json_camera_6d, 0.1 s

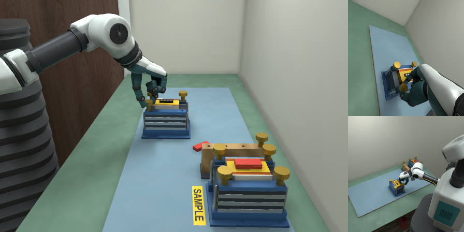R -70 -42 766, 2 91 42, 73 -30 62, 9, tips 14 30 124, 16 63 125, 7 45 70, -10 42 62, -21 40 56. Base. Camera 398, -1 -91 -41
{"arm": {"position": [-0.070, -0.042, 0.766], "rotation": [-0.683, -0.294, 0.669, 0.730, -0.295, 0.616], "gripper": 0.009, "thumb": [0.014, 0.030, 0.124], "index": [0.016, 0.063, 0.125], "middle": [0.007, 0.045, 0.070], "ring": [-0.010, 0.042, 0.062], "little": [-0.021, 0.040, 0.056]}, "base": [0.000, 0.000, 0.000]}

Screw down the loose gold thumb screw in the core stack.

{"arm": {"position": [-0.070, -0.042, 0.766], "rotation": [-0.683, -0.294, 0.669, 0.730, -0.296, 0.616], "gripper": 0.011, "thumb": [0.017, 0.026, 0.123], "index": [0.015, 0.067, 0.125], "middle": [0.007, 0.045, 0.069], "ring": [-0.010, 0.042, 0.062], "little": [-0.021, 0.040, 0.056]}, "base": [0.000, 0.000, 0.000]}
